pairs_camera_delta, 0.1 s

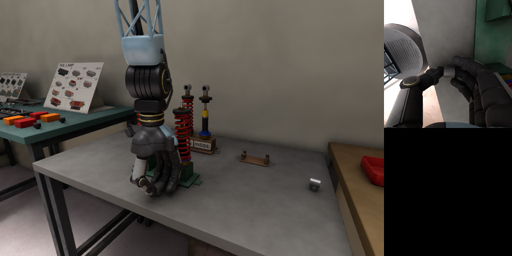R -96 156 537, 1 95 30, 60 -24 76, 20, tips 0 -20 175, 30 18 177, 0 23 178, -30 18 177. Camera 343, 0 -95 -30

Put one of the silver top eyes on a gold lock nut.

position x=+0 y=+0 z=+0 grip=-15 thumb thumb_x=+0 thumb_y=+10 thumb_z=-4 index index_x=+0 index_y=-4 index_z=-1 middle middle_x=+0 middle_y=-11 middle_z=-3 ring ring_x=+0 ring_y=-4 ring_z=-1
